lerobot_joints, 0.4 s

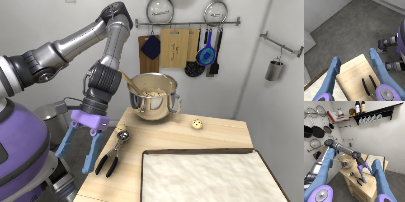R joints 82 11 -29 127 -111 72 58, 321 47 501, 28 96 -7, 87 -28 -41, 100. L joints -38 122 37 121 -40 38 -45, 430 179 186, 16 -66 -73, -97 -25 1, 78. Torso joints 204. Camera 771 105 551, -58 59 -56, 72 70 -1
{"right_j1.pos": 81.9, "right_j2.pos": 11.1, "right_j3.pos": -28.9, "right_j4.pos": 126.7, "right_j5.pos": -111.4, "right_j6.pos": 72.1, "right_j7.pos": 58.2, "right_grip.pos": 100, "left_j1.pos": -38.3, "left_j2.pos": 121.8, "left_j3.pos": 37.3, "left_j4.pos": 121.3, "left_j5.pos": -40.2, "left_j6.pos": 37.9, "left_j7.pos": -45.5, "left_grip.pos": 78, "t1.pos": 203.7}

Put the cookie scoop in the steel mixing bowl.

{"right_j1.pos": 81.9, "right_j2.pos": 11.1, "right_j3.pos": -28.9, "right_j4.pos": 126.7, "right_j5.pos": -111.5, "right_j6.pos": 72.1, "right_j7.pos": 58.3, "right_grip.pos": 100, "left_j1.pos": -26.5, "left_j2.pos": 118.9, "left_j3.pos": 18.6, "left_j4.pos": 128.5, "left_j5.pos": -55.1, "left_j6.pos": 35.8, "left_j7.pos": -34.1, "left_grip.pos": 78, "t1.pos": 203.7}
